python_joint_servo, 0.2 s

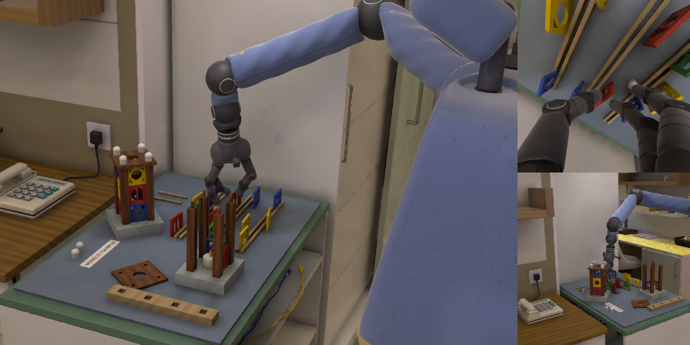R joints 107 37 -124 93 -75 3 97, 828 -357 75, 3 -22 -98, 69 71 -14, 30, tips 0 -14 177, 15 56 178, -15 21 178. Torso joints 649. Base. Camera -287 1128 930, 53 -75 -39, -81 -58 4
arm.servo_j([1.864, 0.644, -2.158, 1.621, -1.315, 0.057, 1.685])
arm.gripper.move(0.030)
arm.move_thumb(0.000, -0.014, 0.177)
arm.move_index(0.015, 0.056, 0.178)
arm.move_middle(-0.015, 0.021, 0.178)
torso.move(0.649)
base.move(0.000, 0.000, 0.000)

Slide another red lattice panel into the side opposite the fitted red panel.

arm.servo_j([1.857, 0.639, -2.168, 1.614, -1.300, 0.054, 1.685])
arm.move_index(0.015, 0.057, 0.178)
arm.move_middle(-0.015, 0.020, 0.178)
torso.move(0.650)
